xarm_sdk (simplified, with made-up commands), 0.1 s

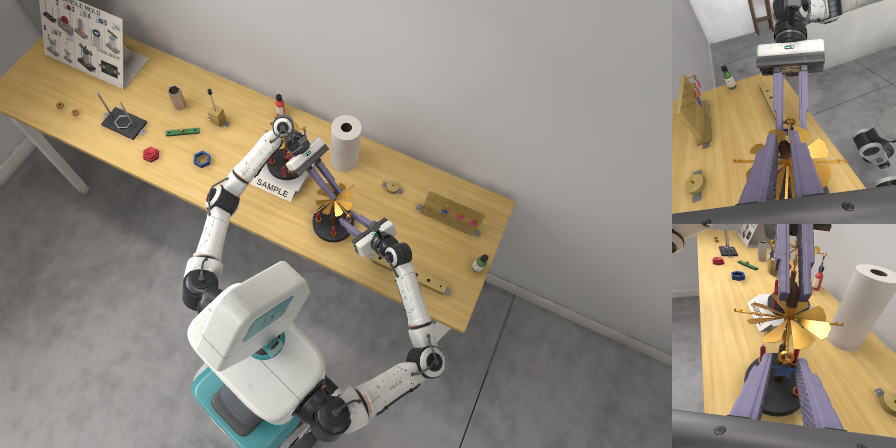R 534 129 164, 14 84 -53, 99 -17 0, 32. L 546 202 231, -1 -82 -57, -100 1 0, 16. Base. Camera -15 -285 1642, 31 27 -91, 68 -73 2
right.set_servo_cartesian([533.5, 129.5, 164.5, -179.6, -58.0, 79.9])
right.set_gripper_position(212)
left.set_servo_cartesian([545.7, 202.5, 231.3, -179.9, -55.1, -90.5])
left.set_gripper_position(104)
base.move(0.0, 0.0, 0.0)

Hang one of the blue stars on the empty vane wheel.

right.set_servo_cartesian([533.1, 129.3, 161.5, -179.6, -58.0, 79.9])
right.set_gripper_position(158)
left.set_servo_cartesian([545.5, 202.6, 231.2, -179.9, -55.1, -90.4])
left.set_gripper_position(58)
